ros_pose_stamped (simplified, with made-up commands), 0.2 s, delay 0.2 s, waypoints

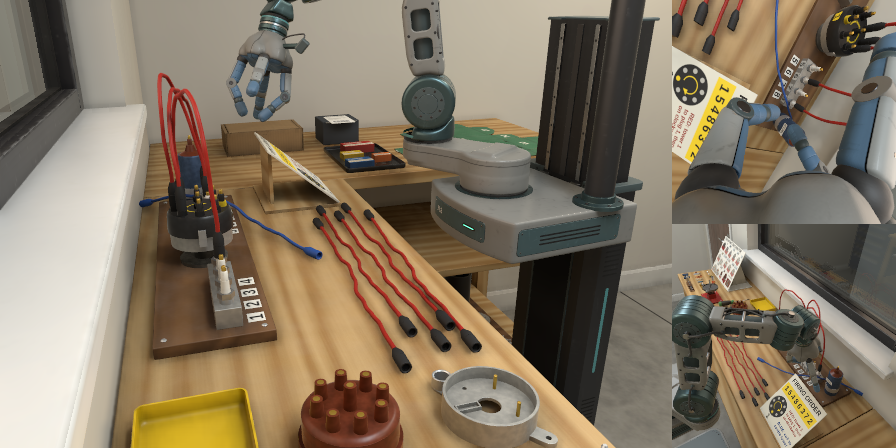R 512 -196 1082, 36 25 -90, 90 -33 27, 21, tips 0 -20 157, 124 0 138, 0 20 157, -124 0 138. Base. Camera 755 963 1283, -32 -88 -36, -94 34 -2
pose: {position: {x: 0.5120, y: -0.1964, z: 1.0818}, orientation: {x: 0.784, y: 0.579, z: 0.223, w: 0.007}}
gripper: {position: 0.0213}
thumb: {thumb_x: 0.0000, thumb_y: -0.0205, thumb_z: 0.1574}
index: {index_x: 0.1239, index_y: 0.0000, index_z: 0.1382}
middle: {middle_x: 0.0000, middle_y: 0.0198, middle_z: 0.1572}
ring: {ring_x: -0.1241, ring_y: 0.0000, ring_z: 0.1380}
base: {forward: 0.0000, left: 0.0000, turn_left: 0.000}

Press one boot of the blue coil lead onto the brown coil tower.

pose: {position: {x: 0.5108, y: -0.1185, z: 1.0456}, orientation: {x: 0.724, y: 0.686, z: 0.073, w: 0.024}}
thumb: {thumb_x: 0.0000, thumb_y: -0.0202, thumb_z: 0.1574}
index: {index_x: 0.1236, index_y: 0.0000, index_z: 0.1375}
middle: {middle_x: 0.0000, middle_y: 0.0204, middle_z: 0.1574}
ring: {ring_x: -0.1245, ring_y: 0.0000, ring_z: 0.1380}
base: {forward: -0.0001, left: 0.0000, turn_left: -0.001}
